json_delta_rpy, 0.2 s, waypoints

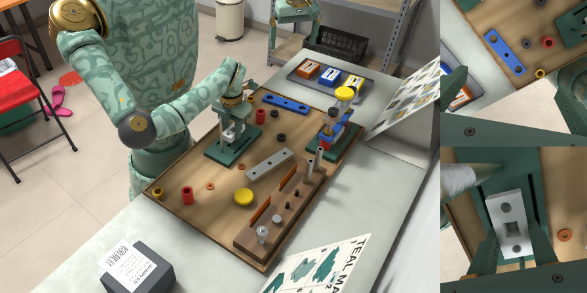R 386 -29 71, 0 0 -100, 100 0 0, 35. L 439 209 280, 1 0 -100, -71 -71 0, 110. Base. Camera 870 -676 822, -45 54 -71, 79 61 -4

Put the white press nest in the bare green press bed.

{"right": {"position": {"x": -0.2, "y": 1.3, "z": -9.5}, "grip": 0.23}, "left": {"position": {"x": 0.1, "y": 0.0, "z": -0.1}}, "base": {"forward": 0.2, "left": -0.2, "turn_left": 0.0}}
